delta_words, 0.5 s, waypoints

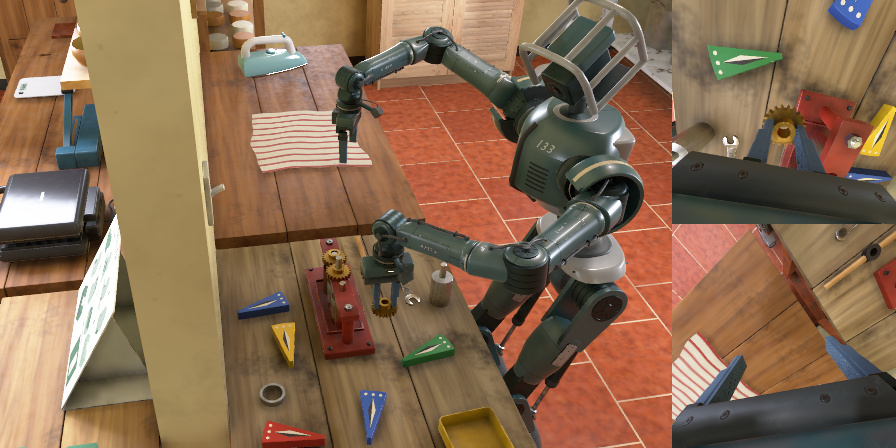R 43 1049 1831, 0 100 0, -24 0 -97, 110. L 122 1147 1298, -1 100 -1, -98 -1 -18, 29. Base. Camera 1269, 0 58 81, 100 -1 0

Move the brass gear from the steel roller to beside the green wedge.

R right 0 L right 25 down 92 near 11 tipaway 0 close 29 B500500500
